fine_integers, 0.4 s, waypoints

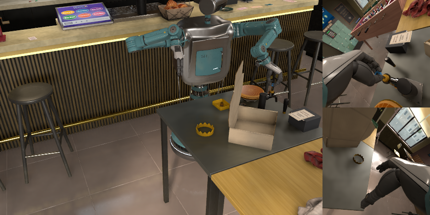R 425 -330 271, 0 0 -100, 97 -26 0, 96, tips 15 -12 123, 21 106 124, 4 106 125. L 612 189 168, 0 0 -100, -54 -84 -1, 9, tips 15 -35 123, 24 -56 124, 6 -63 125. Base. Camera 1997 -937 997, -83 26 -50, 31 95 -3
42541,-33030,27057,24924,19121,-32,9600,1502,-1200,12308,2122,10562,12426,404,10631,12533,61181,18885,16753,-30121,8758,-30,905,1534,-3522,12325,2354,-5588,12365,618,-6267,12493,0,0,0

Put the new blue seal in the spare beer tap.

42593,-33013,27016,24866,19145,-68,9600,1500,-1198,12308,2123,10560,12426,403,10630,12534,61200,18973,15439,-30170,8891,-31,68,1800,-6417,10985,2107,-4463,11874,515,-4449,11683,-35,46,5
